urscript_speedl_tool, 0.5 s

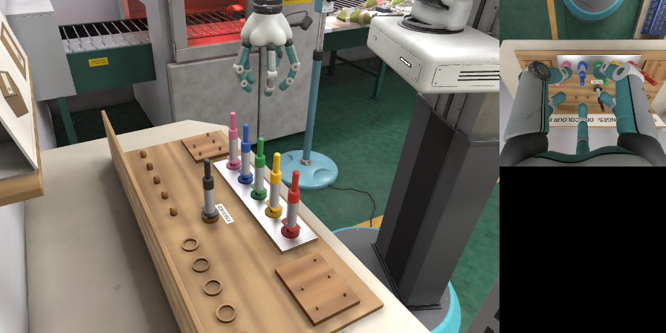R 37 312 786, 0 100 0, -45 0 -89, 64, tips 0 -40 147, 38 -12 147, 23 32 146, -23 32 146, -37 -12 146. Base. Camera 588, 1 56 83, 100 -1 0

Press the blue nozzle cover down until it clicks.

speedl(in_tool([0.000, -0.002, -0.001, 0.00, 0.00, 0.00]), a=5)
rq_move(152)
set_thumb([0.000, 0.000, 0.000])
set_index([0.000, 0.000, 0.000])
set_middle([0.000, 0.000, 0.000])
set_ring([0.000, 0.000, 0.000])
set_little([0.000, 0.000, 0.000])
set_base([0.000, 0.000, 0.000])
